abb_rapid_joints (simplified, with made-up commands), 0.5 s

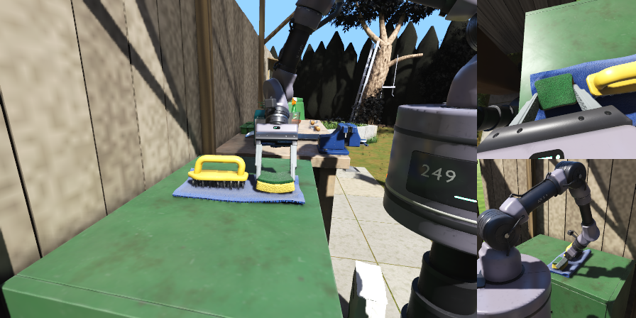R joints 63 57 100 31 56 -167, 333 -300 40, 37 44 -82, 77 -64 0, 75. Torso joints 278. Camera 727 156 251, -51 -82 -26, -85 53 -1
MoveAbsJ [63.4,57.4,100.4,30.6,55.5,-166.9], v10, fine, tool0;
g_MoveTo 75.3;
Set_torso [277.9];

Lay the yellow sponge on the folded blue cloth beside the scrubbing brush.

MoveAbsJ [63.4,58.8,99.7,31.1,54.9,-167.1], v20, fine, tool0;
g_MoveTo 100.3;
